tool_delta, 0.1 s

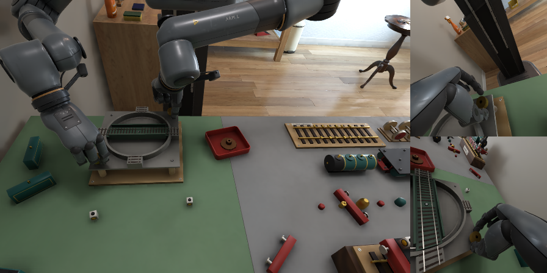R -218 431 337, 0 100 0, 75 1 -66, 8, tips 16 30 123, 25 64 125, 6 44 68, -13 41 60. L -64 430 527, 0 100 -1, 45 -1 -89, 18, tips 17 -23 123, 26 -69 125, 6 -44 66, -13 -42 59. Base. Camera 510, 6 71 70, 100 -9 0

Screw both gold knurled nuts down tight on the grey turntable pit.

R500499500500500554492t503515495i499485495m500500497r500501498 L501501501500500445501t500501500i500499500m500500506r500501505
